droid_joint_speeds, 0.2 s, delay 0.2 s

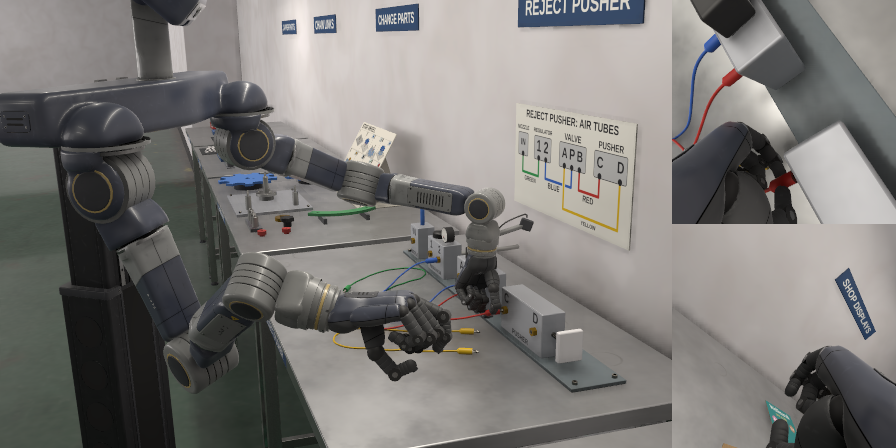R joints -7 26 37 104 33 -68 -53, 590 -281 228, 62 0 -79, 75 31 59, 14, tips 17 26 106, 17 67 107, 6 44 75, -10 40 66, -22 39 59. L joints 48 66 -82 60 66 -88 141, 560 338 44, 34 -46 -82, 54 -62 57, 0, tips 16 -37 105, 19 -57 107, 7 -45 62, -10 -43 56, -22 -42 51. Torso joints 652. Base. Camera 802 -1098 631, -36 90 -25, 93 36 -4

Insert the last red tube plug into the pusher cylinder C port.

[0.00, 0.00, 0.00, -0.01, 0.00, 0.00, 0.00, 0.85, 0.000, 0.000, 0.000, 0.000, 0.000, 0.000, 0.000, 0.000, 0.000, 0.000, 0.000, 0.000, 0.000, 0.000, 0.000, -0.10, 0.03, 0.07, -0.20, 0.06, -0.05, 0.02, 0.99, 0.000, 0.000, 0.000, 0.000, 0.000, 0.000, 0.000, 0.000, 0.000, 0.000, 0.000, 0.000, 0.000, 0.000, 0.000, 0.000, 0.000, 0.000, 0.00]
